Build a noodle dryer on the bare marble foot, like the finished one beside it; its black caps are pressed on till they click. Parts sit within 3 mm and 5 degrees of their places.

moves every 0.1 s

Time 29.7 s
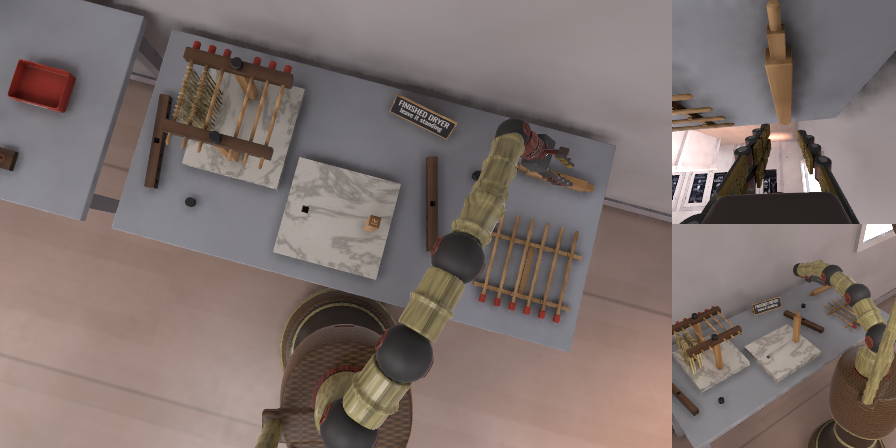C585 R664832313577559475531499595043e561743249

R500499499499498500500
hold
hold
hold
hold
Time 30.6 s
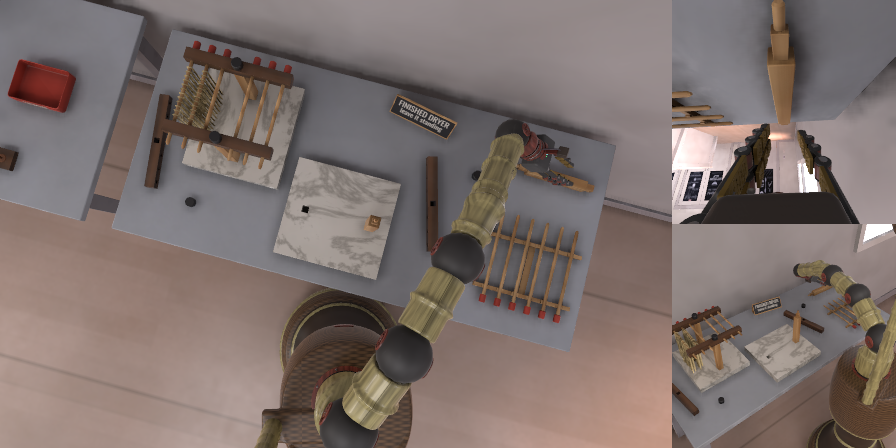C585 R664832313577559476530500596043e561743249

R501505498
R503511498
R504517498500501500500
R503516498
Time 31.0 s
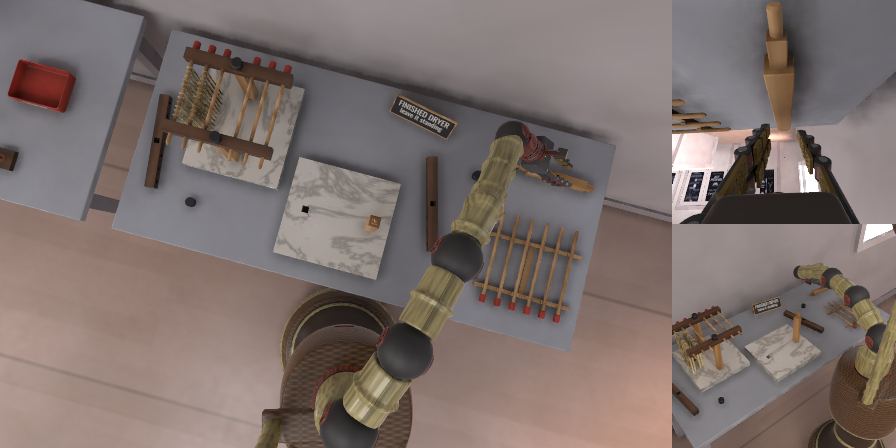C585 R666838313577559475530501595043e562748249

R501516498
R500513498
R499513498
R499511498
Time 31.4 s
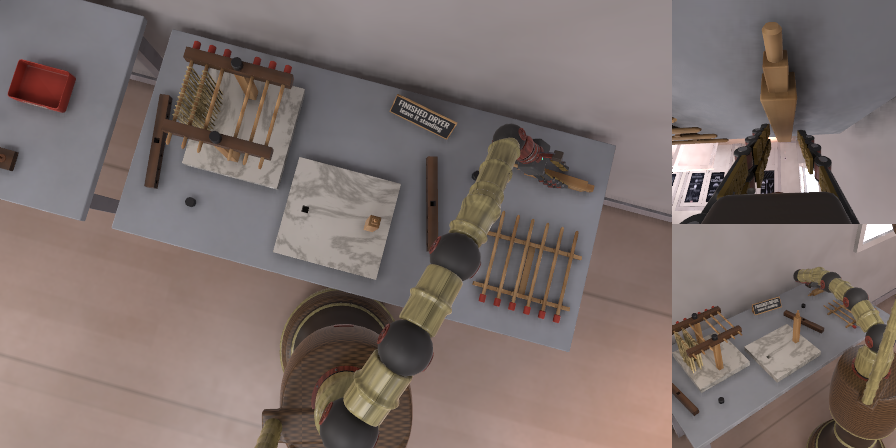C585 R666845312577559475531500595043e562755250

R499508498
R499504498
hold
hold
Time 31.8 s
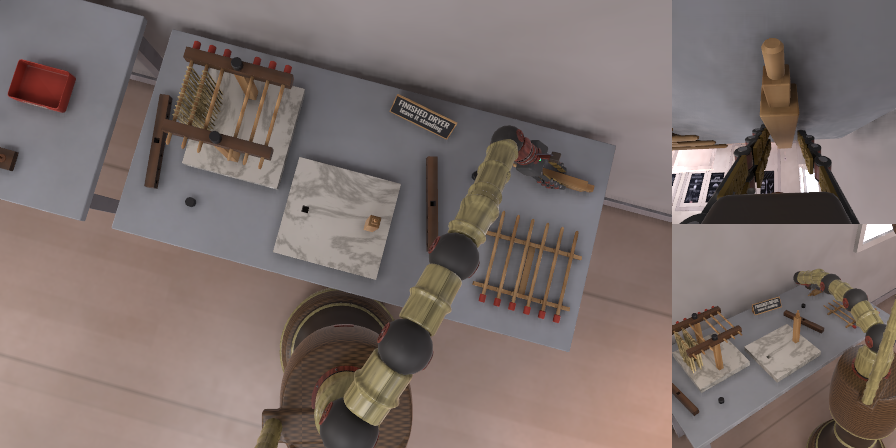C585 R666847312577559475530500595043e563758250

R498497499500500500476
hold
hold
hold
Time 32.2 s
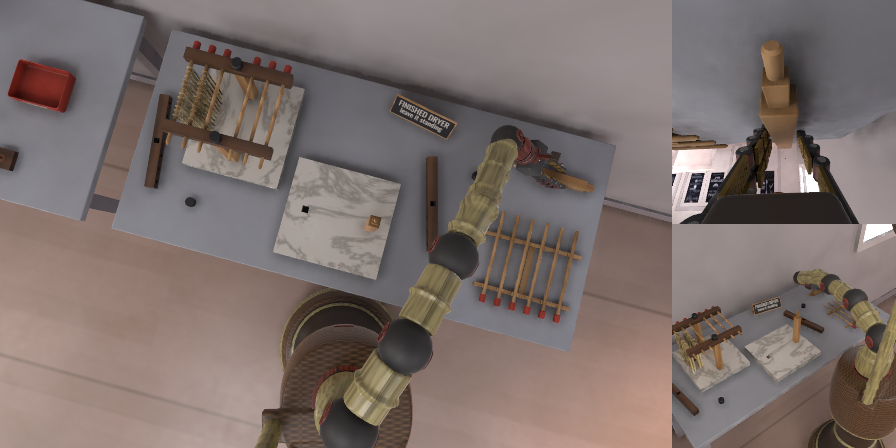C585 R666847313577559475530501595038e562758250

hold
R499497498
hold
hold
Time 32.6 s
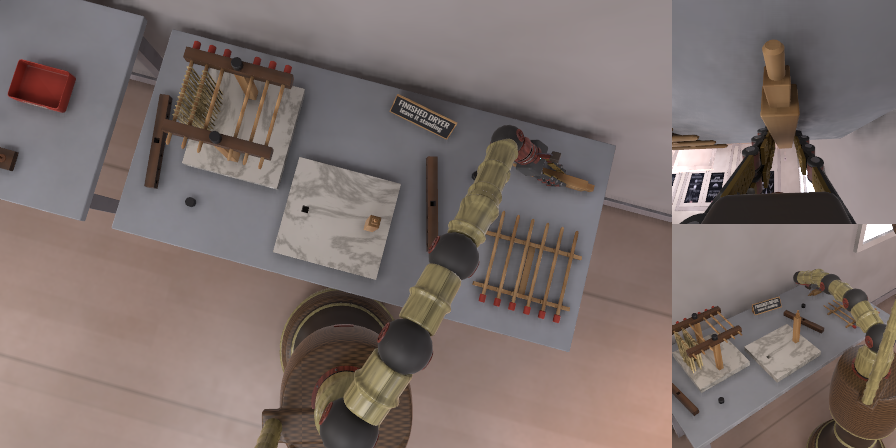C585 R666847313577559475530501595029e562758250

hold
hold
R497486498501500501500
R492475498502501501500
R481466498505503502500
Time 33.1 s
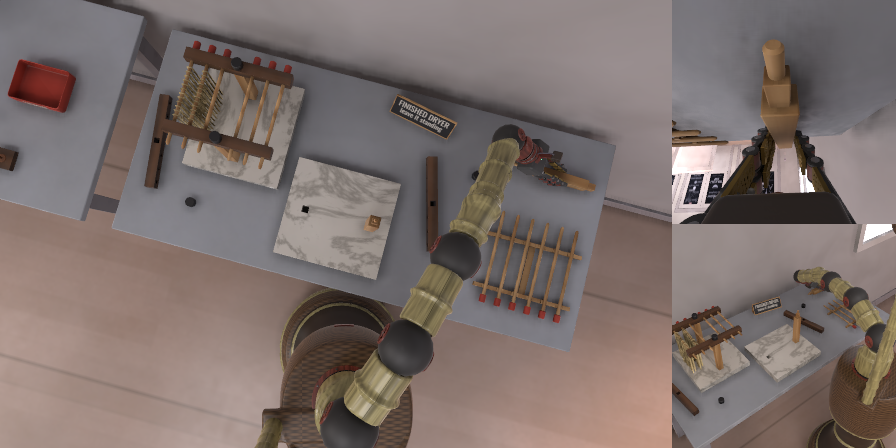C585 R665843313577559476531500595029e562752249

R468468497506505504500
R457469499509507505500
R450472500510509506500
R446476500511510507500
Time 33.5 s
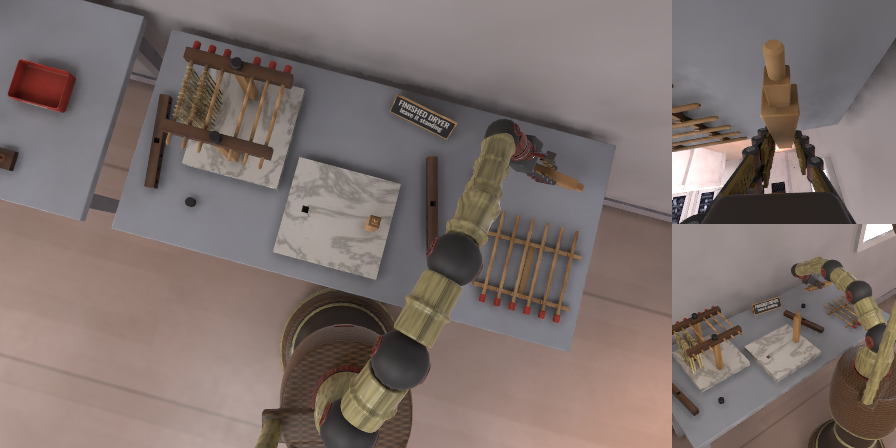C585 R650831312571567477539490592029e555732248

R444479502511510507500
R444480503511510507500
R443482504511510508500
R443482504512510508500
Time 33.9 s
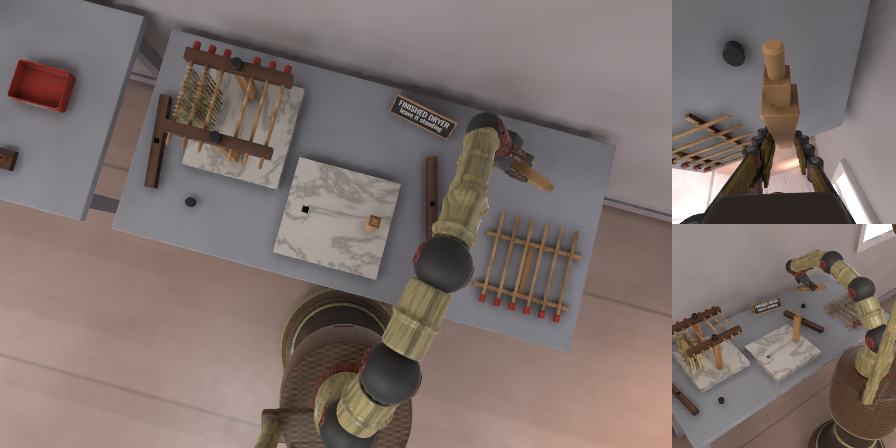C585 R627824314561576480552480583029e546715245

R443483504512510507500
R443483504512510507500
R443483503512510508500
R443483503512510508500
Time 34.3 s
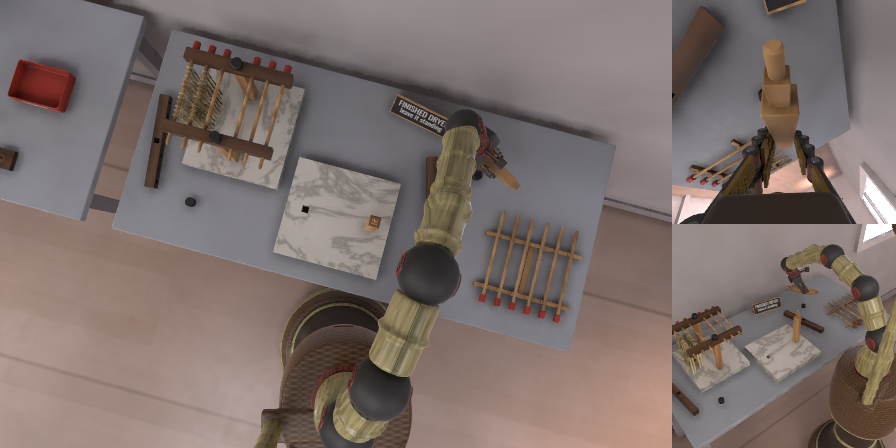C585 R604817315551585486565473571029e536702241

R443483502512509507500
R442485499512509507500
R442485498512510508500
R443485496512510508500
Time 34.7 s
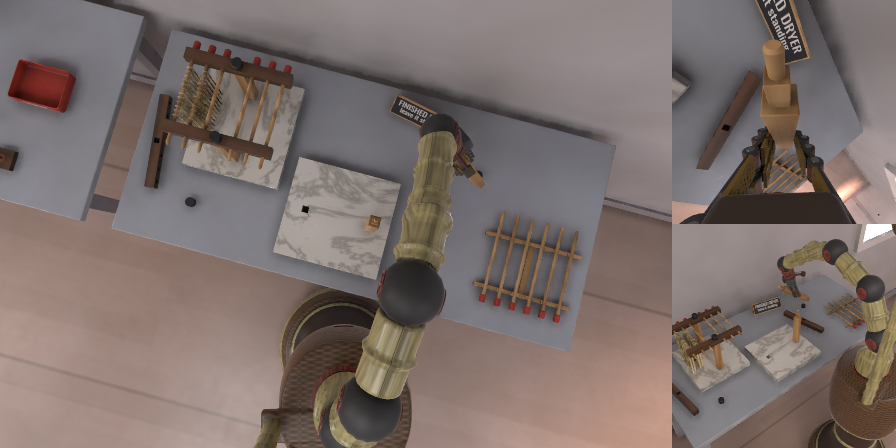C585 R581811315542591495576468556029e527691233

R443486495512510508500
R443488491512510508500
R443488489512510508500
R444489487512510508500
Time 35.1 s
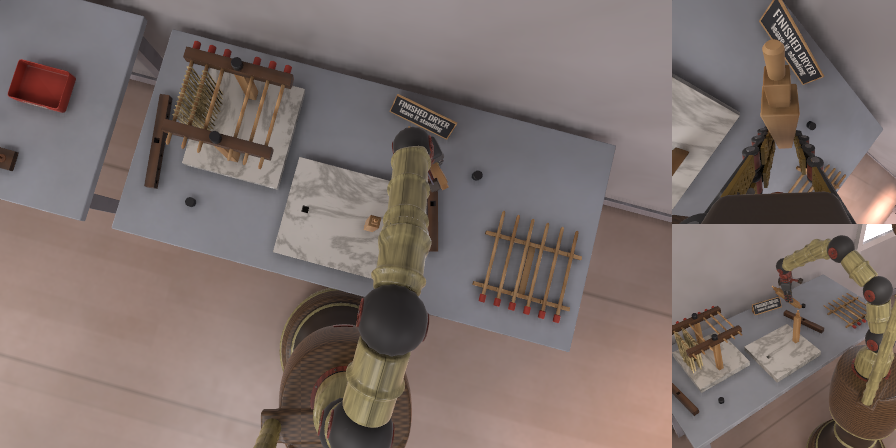C585 R559807312533594506586468539029e518680223

R445489486512510508500
R445491484512510508500
R445492482512509507500
R446494480512509507500
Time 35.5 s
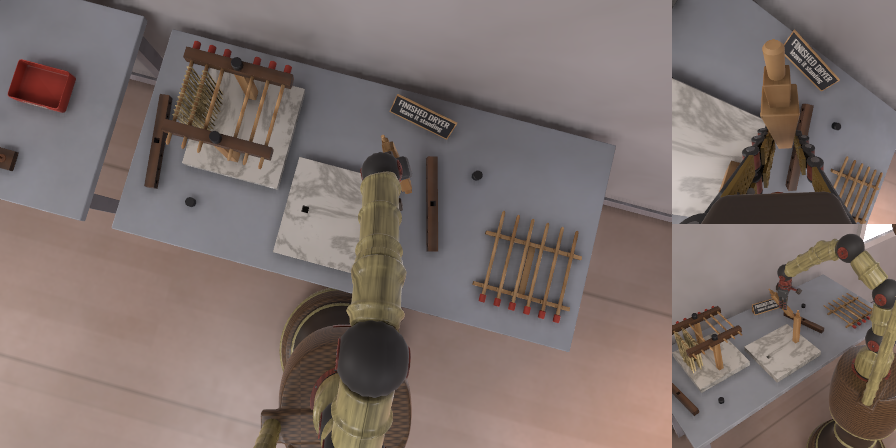C585 R536803306526595519593471521029e510672210

R446494479512509508500
R447495478512510508500
R447497477512510508500
R447499477512509508500
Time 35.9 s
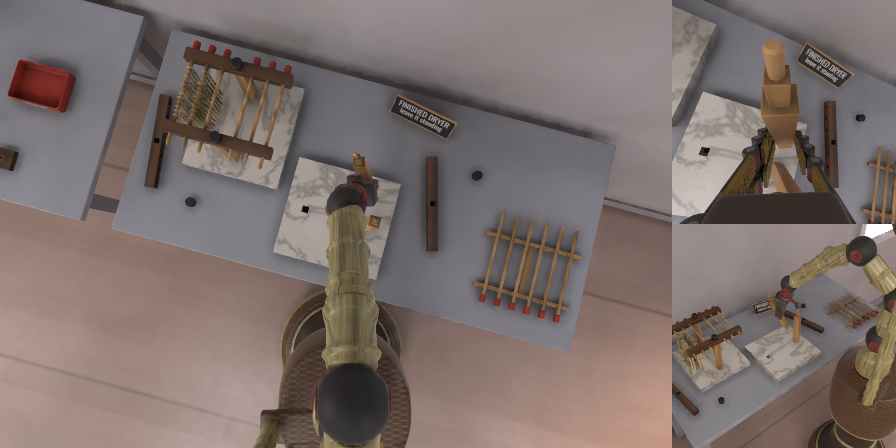C585 R515802297520592532597477503029e503668196

R448500478512509508500
R448503479512509508500
R449507480511509508500
R451512481511508507500
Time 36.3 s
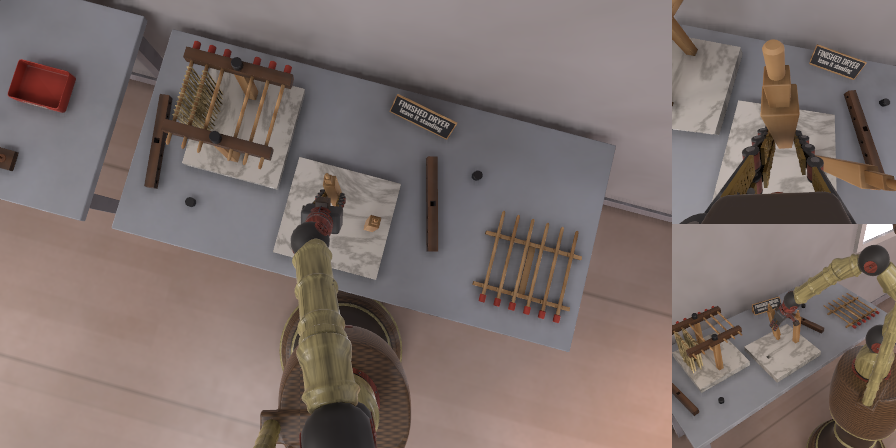C585 R493804289517588545598487487029e498672182

R455515483510508507500
R461517486509507506500
R468516489508505505500
R477513492505503504500
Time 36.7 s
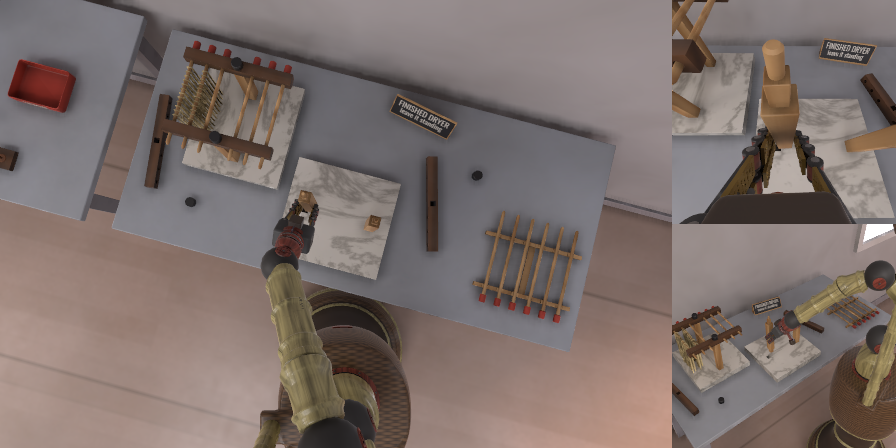C585 R477811283516582555597497476029e497683174

R486507495503502503500
R494502497502501502500
hold
hold
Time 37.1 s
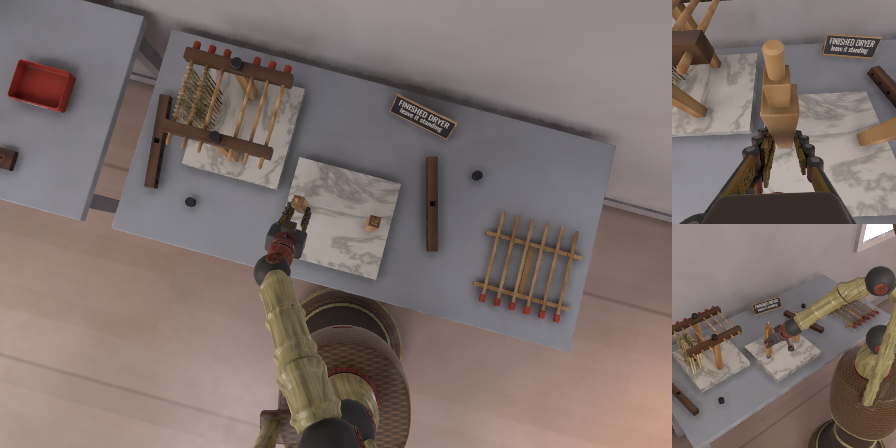C585 R473813282515581557597500474029e496687172

R500497500
hold
R502500500
R504502499500500501500
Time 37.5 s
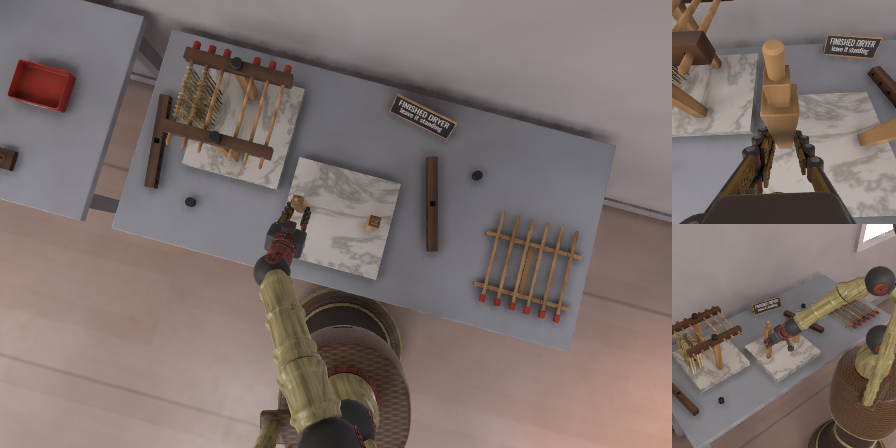C585 R473813282515581557597500474029e496687173

R504504499
R503504499
R503507499
R502509499
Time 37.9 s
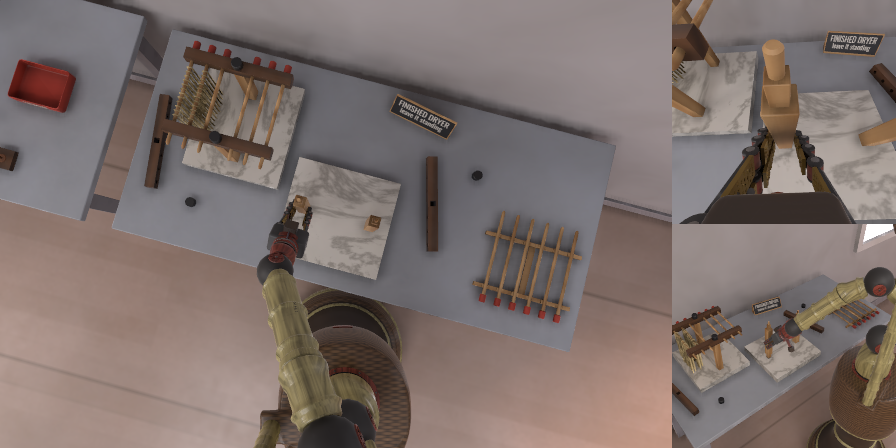C585 R474816282514581557597501474029e496688173

R501511499
R500512498
R501511499
R501507499
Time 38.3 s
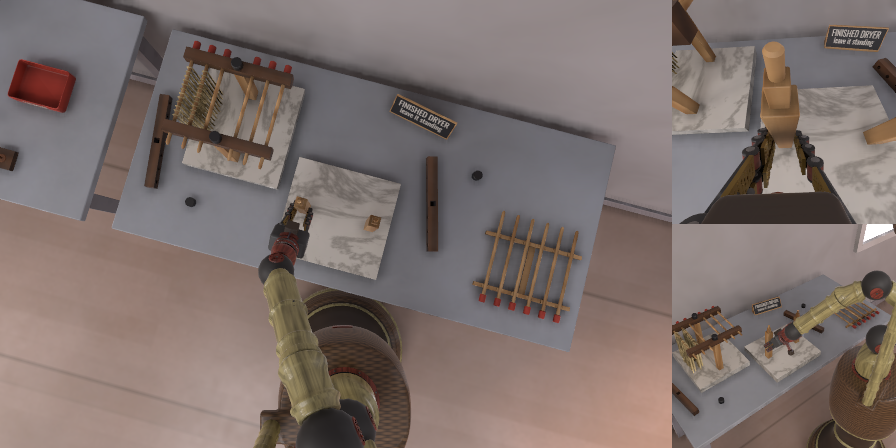C585 R474822282515581557597501474029e496692175

R501502499
hold
hold
hold
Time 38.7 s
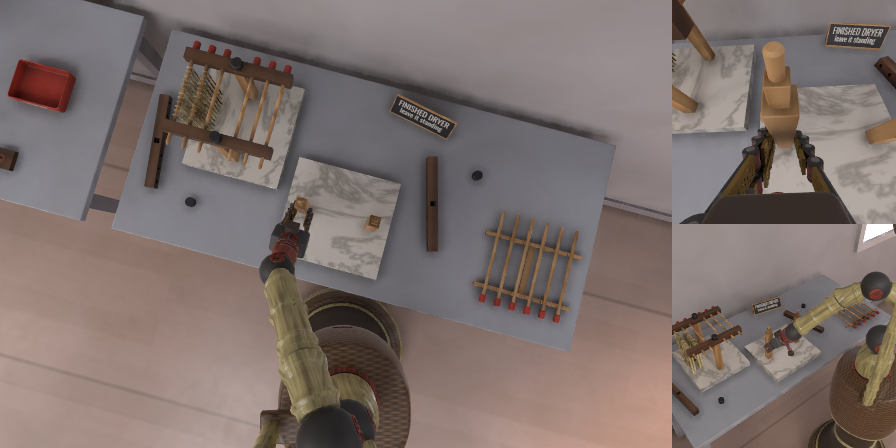C585 R474823282514581557597501474029e495693175

R501499499500500500514
hold
hold
hold
hold
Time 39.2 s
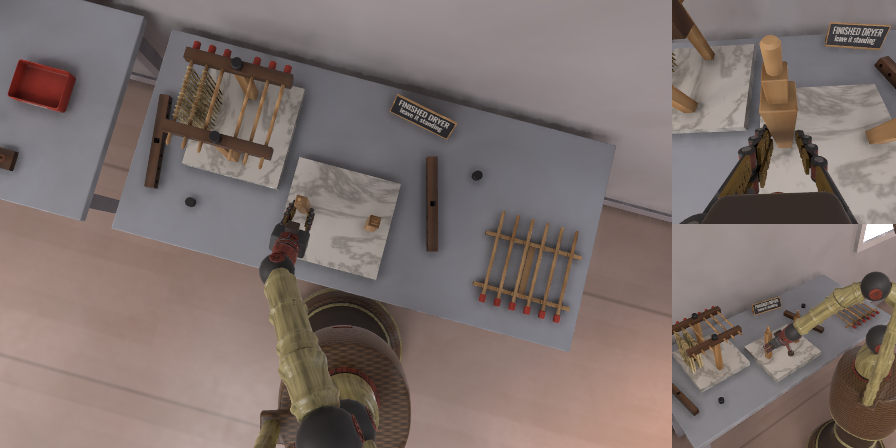C585 R474823282514581557597501474040e495693175

hold
R501498499
hold
hold
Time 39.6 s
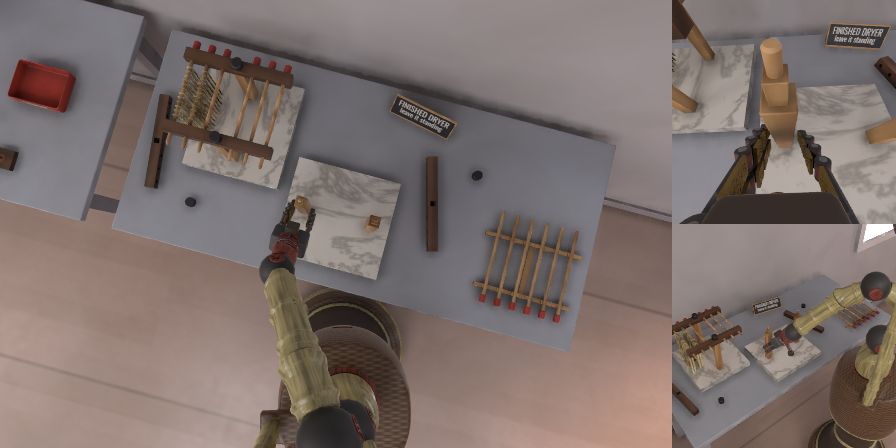C585 R474823282514581557597501474043e495693175

hold
hold
R502499499
R503499499
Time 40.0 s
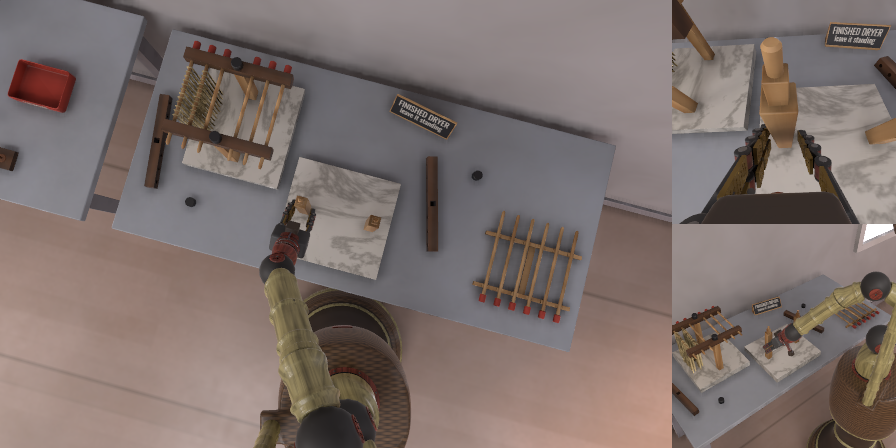C585 R474823282514581557597501474043e495693175

hold
hold
hold
hold
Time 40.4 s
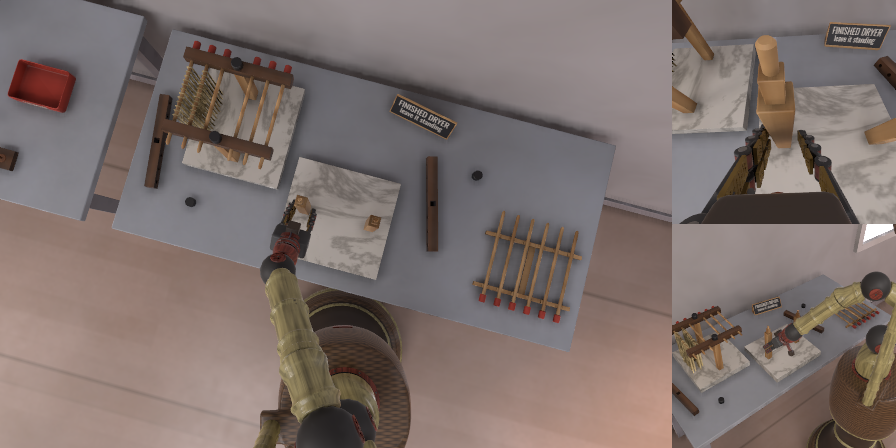C585 R474823282514581557597501474043e496693175

hold
hold
hold
hold
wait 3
